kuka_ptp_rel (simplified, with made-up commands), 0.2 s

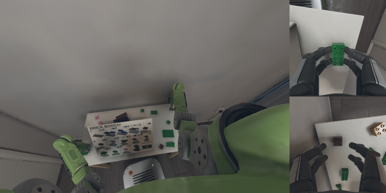R joints 26 17 25 40 150 99 -43, 518 -408 68, -1 0 -100, -97 23 1, 58, tips 18 -37 147, 18 37 147, -18 37 146, -18 -37 146. L joints 33 -9 19 75 148 103 22, 367 383 22, 0 0 -100, 5 100 0, 25, tips 18 21 145, 18 -20 146, -18 -19 146, -18 21 146. Torso joints 833. Base. Camera 104 -21 911, 57 -17 -81, -29 -96 0

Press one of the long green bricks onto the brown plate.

R: PTP_REL {A1 0.03, A2 0.27, A3 -0.37, A4 -0.25, A5 0.20, A6 -0.46, A7 0.17}
R: GRIP(57.6)
L: GRIP(9.8)
